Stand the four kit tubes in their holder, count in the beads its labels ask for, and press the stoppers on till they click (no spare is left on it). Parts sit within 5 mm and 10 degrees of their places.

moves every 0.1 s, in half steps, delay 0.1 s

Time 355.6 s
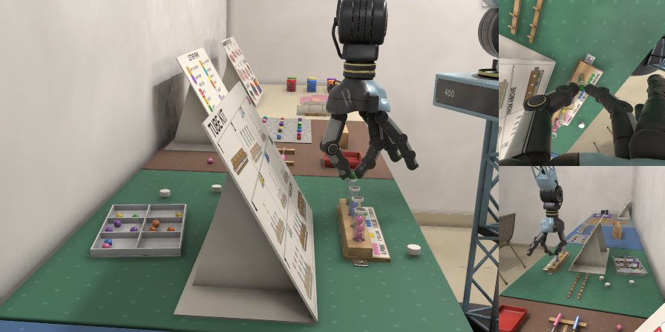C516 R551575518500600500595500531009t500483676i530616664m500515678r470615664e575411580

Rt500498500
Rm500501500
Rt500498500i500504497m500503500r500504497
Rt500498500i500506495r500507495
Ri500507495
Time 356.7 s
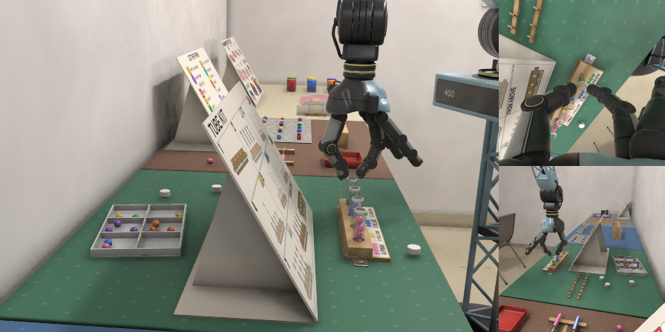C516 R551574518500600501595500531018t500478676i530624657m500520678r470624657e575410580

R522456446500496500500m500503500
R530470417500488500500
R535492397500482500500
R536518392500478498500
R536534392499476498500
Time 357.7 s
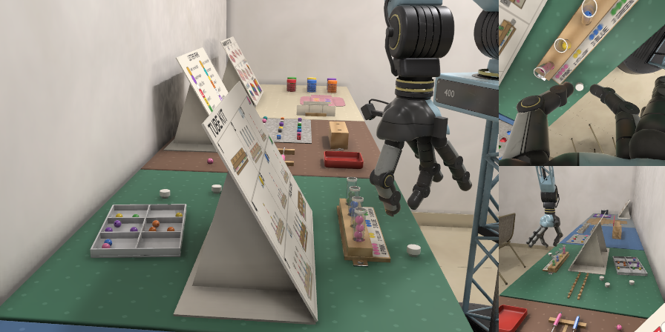C516 R566579475501600501582499557028t500473676i530624657m500525678r470625657e566422551

R509536482
R501518496
R500504500
hold
hold
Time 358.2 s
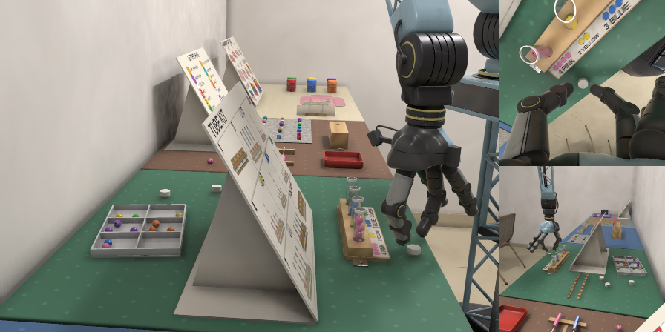C516 R569587470500600501579499561028t500473676i530624657m500525678r470625657e563428543

hold
R500500500
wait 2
R502510500
R504520501
R504526501
R504526501t500502500m500498500
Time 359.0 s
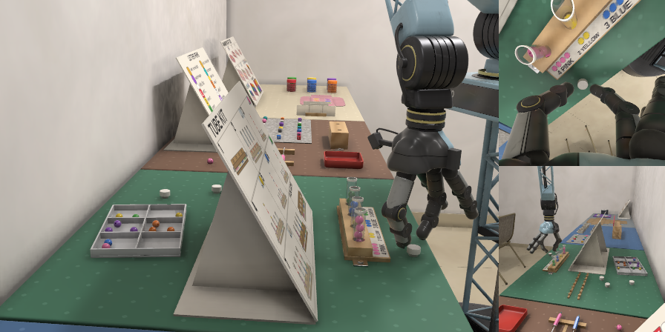C516 R569589470500600500579500561028t500473676i530624657m500525678r470625657e563429541

R502522500t500506500m500495500
R500514498m500495500
R500506500t500506500m500495500
Rt500506500m500495500
Rt500504498i500499501m500492497r500498502
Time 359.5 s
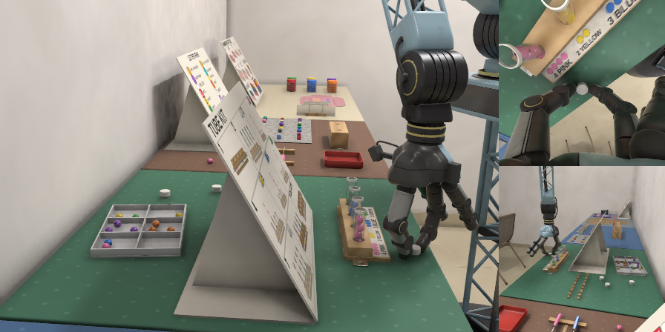C516 R569594470500600500579500561020t500478676i530624657m500521678r470625657e561432538

Rt500509496i500493506m500485494r500493506
Rt500513494m500479490r500493506
Ri500492506m500480492r500492506
Rt500513495i500492506m500479492r500492506
Ri500492506r500492506
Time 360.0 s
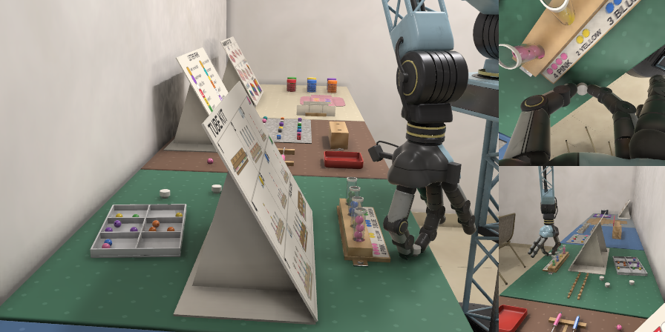C516 R569594470500600500579500561016t500480675i530619662m500519678r470619662e562431538

R500498500i500492505r500492505
R500484500i500492505r500492505
R498466500i500492505r500492505
R485436500i500492505r500492505
R469414498i500492504r500492504
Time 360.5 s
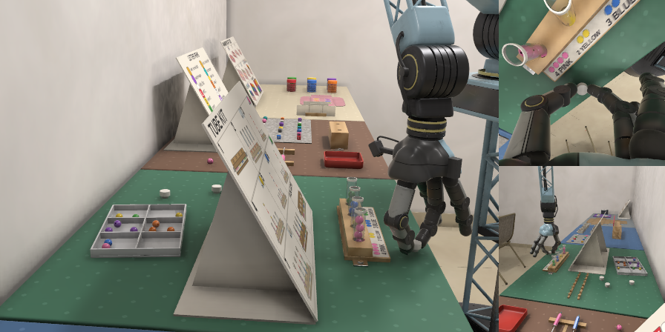C516 R569592470500600500579500561016t500480675i530606670m500519678r470606670e563429540

R446404503500500498500
R426410508503500497500
R414444513i500496501r500496501
R418482512e469522540
R440512507500500498500e468530519
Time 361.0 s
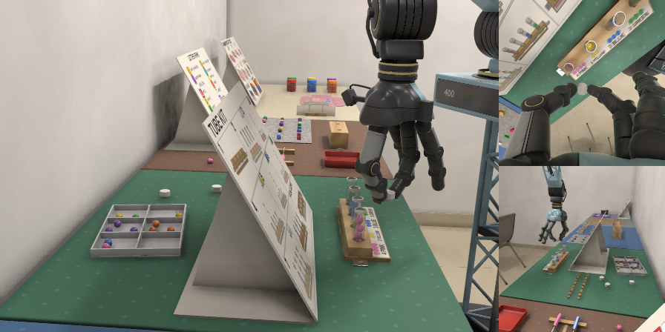C516 R554569471501600501579499561016t500480675i530597675m500519678r470597675e564422556

R466520504e479522503
R487514501
hold
hold
R502500500
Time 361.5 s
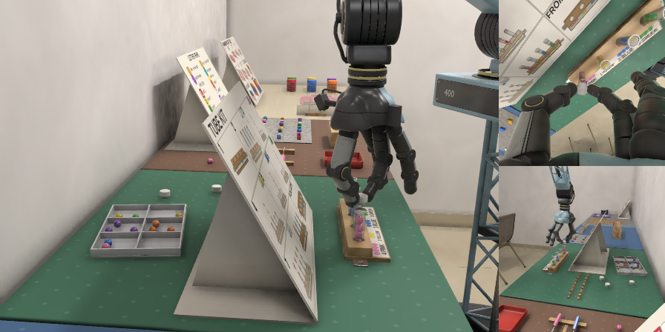C516 R546572472502600501579498561016t500480675i530594676m500519678r470594676e559427558

hold
hold
hold
R500502500
R502506500
R502508500
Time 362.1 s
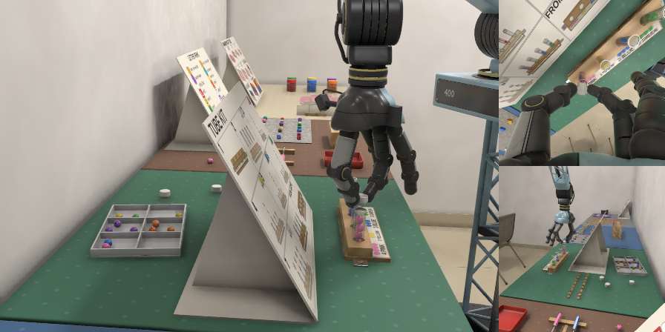C516 R546572472502600501579498561016t500480675i530594676m500519678r470594676e559427558

R501508502
R501510502
R500510500
R500508498
R500508500
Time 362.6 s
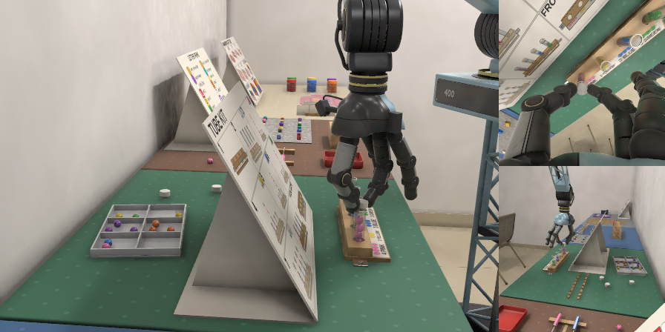C516 R546575473502600502579498561016t500480675i530594676m500519678r470594676e558428557

R500508500
R500506500
R500506500
hold
hold
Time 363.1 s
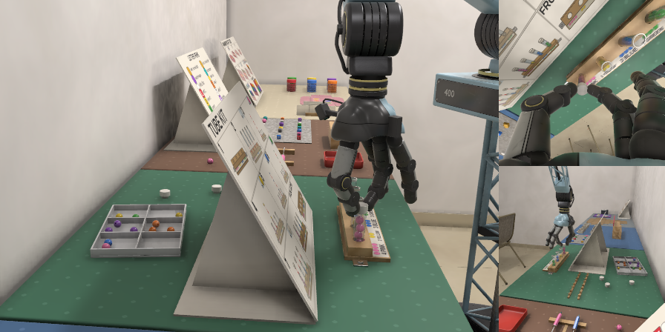C516 R546576473502600501579498561016t500480675i530594676m500519678r470594676e558429557

R500506500
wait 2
R500504500t500509497m500484494
R500502500t500503499m500494498
Rt500499500m500500501
Rm500501500
Rt500499500
R500498502t500499500m500500499
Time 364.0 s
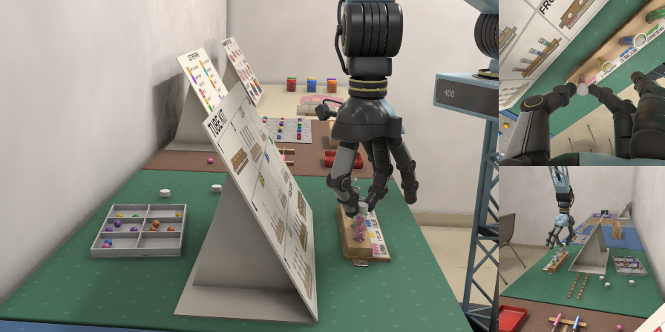C516 R546576473502600502579498561019t500478675i530594676m500521679r470594676e558429556

R500482502t500497500i500504498m500502500r500504498
R502468507t500495500m500504500
R512456534
R519452569500504500500i500512494m500502500r500512494
R516454599500506500500i500515492r500515492
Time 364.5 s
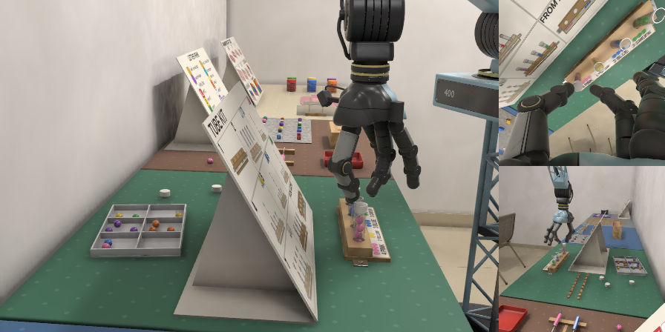C516 R548569477501600501579498561028t500474676i530598674m500525678r470598674e561425560

R506460615500508500500i500520488r500519488
R492470622500510498500i500514491r500513491
R478476625500510498500i500512491r500510492
R467486622500510498500r500507495
R457492619502512500500i500504496
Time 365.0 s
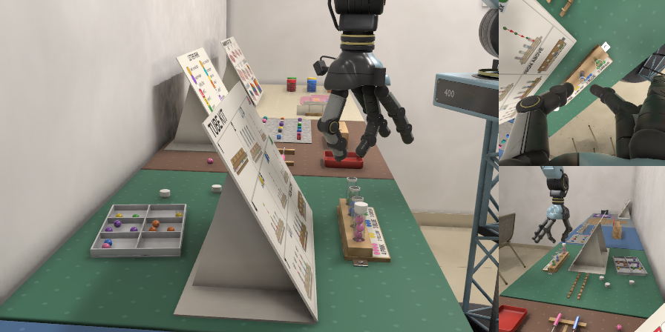C516 R547561505501600501584499555028t500473676i530621661m500525678r470618662e575411582

R446498614502512500500r500504497
R437504610500512500500
R426512603500512500500
R418518595502512500500
R411526582502512500500
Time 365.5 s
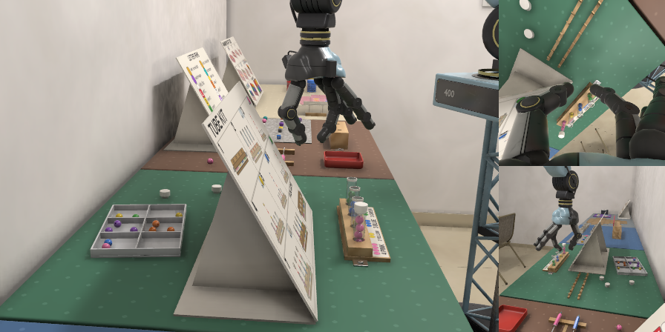C516 R532561535501600500589499546028t500473676i530624657m500525678r470625657e580410601

R403532574501512502500
R396542558501512502500
R392548536500510502500
R394558504500510502500e423576503
R401562475501510502500
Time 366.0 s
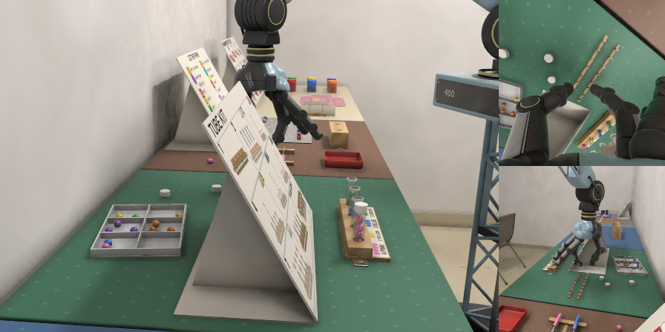C516 R507570552501600500593499536028t500473676i530625657m500525678r470625657e568423611

R423560445
R448552429501504504500
R474538440501504504500
R491526456
R500514475
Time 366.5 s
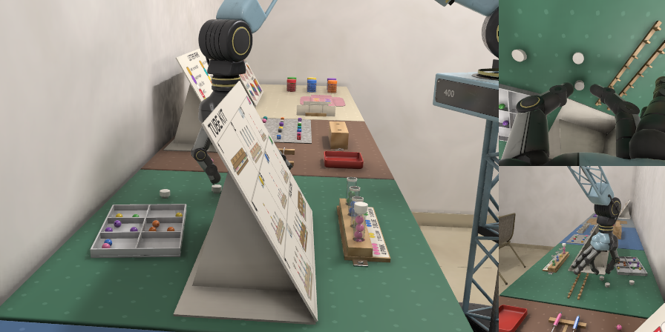C516 R489585541501600500595499531028t500473676i530625657m500525678r470625657e551440603

hold
hold
hold
hold
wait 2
R498510500
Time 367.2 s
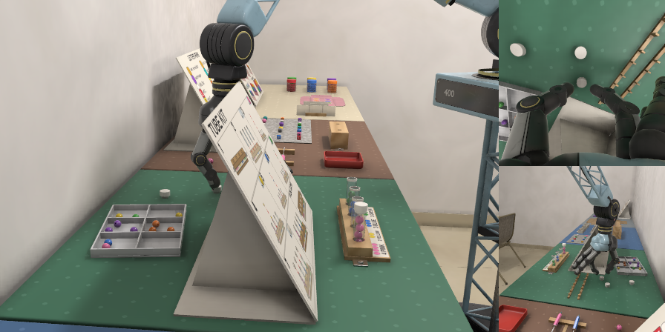C516 R489587538500600500595500531028t500473676i530625657m500525678r470625657e549440600

R499520498
R500528498
R500528498t500501500m500498500
R500522500t500504500m500494500
R500514500
